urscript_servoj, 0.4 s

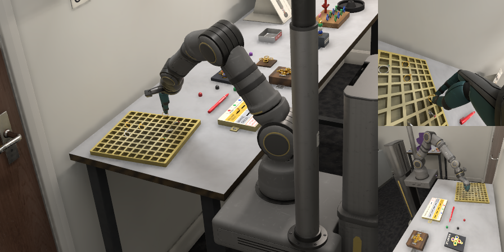R joints -7 28 -30 105 -21 13 52, 538 -202 922, 10 -3 -99, 68 -73 9, 0, tips 13 31 104, 14 46 106, 5 37 61. Torso joints 527. Base. Camera -466 1201 1844, 48 -72 -50, -86 -49 -11
servoj([-0.1144, 0.4812, -0.5239, 1.8374, -0.3710, 0.2242, 0.8996])
rq_move(255)
set_thumb([0.013, 0.031, 0.104])
set_index([0.014, 0.046, 0.106])
set_middle([0.005, 0.037, 0.061])
set_torso([0.527])
set_base([0.000, 0.000, 0.0000])

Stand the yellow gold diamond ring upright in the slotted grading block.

servoj([0.4503, 0.3430, -0.2220, 2.1117, -0.7453, -0.3485, 0.8027])
set_thumb([0.012, 0.034, 0.104])
set_index([0.014, 0.043, 0.105])
set_base([0.000, 0.000, 0.0003])
